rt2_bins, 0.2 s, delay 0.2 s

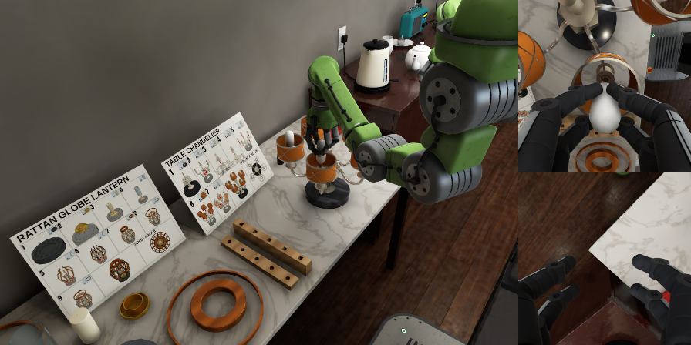R 336 -560 346, -1 1 -100, 70 71 0, 60, tips 19 -38 147, 18 38 147, -18 38 146, -18 -38 147. L 492 -28 294, 1 -1 -100, -100 6 -1, 3, tips 19 9 146, 18 -10 146, -18 -6 146, -18 7 145. Base. Camera -28 808 923, 56 -59 -58, -76 -65 -8

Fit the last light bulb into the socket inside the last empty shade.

0 128 128 128 128 128 128 133 128 128 128 128 128 128 128 128 128 128 128 128 127 128 124 126 128 128 255 128 128 128 128 128 128 128 128 128 128 128 128 128 128 128
